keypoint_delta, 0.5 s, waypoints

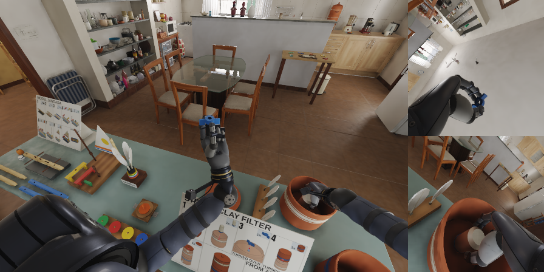R 454 683 357, 1 100 0, 29 0 96, 61, tips 15 8 124, 24 84 126, 6 84 126, -10 43 58, -22 41 52. L 16 260 348, 0 -100 0, 32 0 -95, 17, tips 17 -30 124, 24 -63 126, 7 -63 125, -10 -43 57, -22 -42 52. Base. Head 31 41. Camera 800, 0 66 75, 100 0 0

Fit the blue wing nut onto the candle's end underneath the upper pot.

R500484500499500496501500505t500498500i500501500m500502500r500498508l501499508 L500500500495500514505500486t502489497i498508498m500501500r500500499l501500499 B500500500
